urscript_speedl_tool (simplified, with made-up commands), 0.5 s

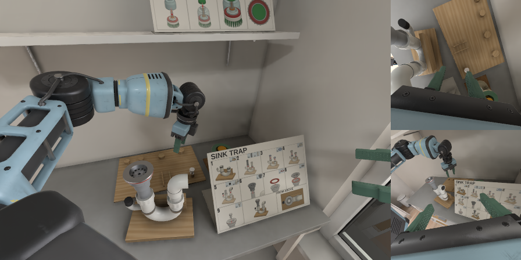R 307 223 210, -68 40 61, 68 4 73, 110. L -60 389 490, -23 97 7, 33 1 95, 48. Base. Camera 645, 0 55 84, 100 0 0

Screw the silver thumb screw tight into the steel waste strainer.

right: speedl(in_tool([0.000, 0.000, 0.000, 0.00, 0.00, 0.00]), a=5)
right: rq_move(0)
left: speedl(in_tool([-0.076, 0.117, 0.175, 0.09, -0.27, -0.53]), a=5)
left: rq_move(145)
set_base([0.000, 0.000, 0.000])
